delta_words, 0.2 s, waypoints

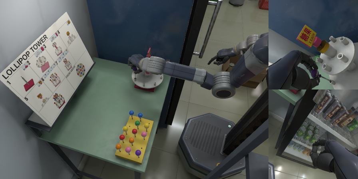R 539 842 878, 1 100 0, -87 1 49, 0, tips 33 78 95, 29 110 122, 6 40 64, -10 37 59, -22 38 55. L -4 711 717, -32 93 18, 33 28 -90, 16, tips 15 -30 124, 24 -62 125, 6 -61 125, -10 -43 56, -22 -42 51. Base. Camera 1652, -1 78 63, 100 1 0

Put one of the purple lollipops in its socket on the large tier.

R right 0 tipaway 0t500500500i499499500m500500500r500500500l501499501 L right 1 down 6 near 1 tipaway 0 close 14t500490497i499504499m500506498r500500500l501502502 B500500500
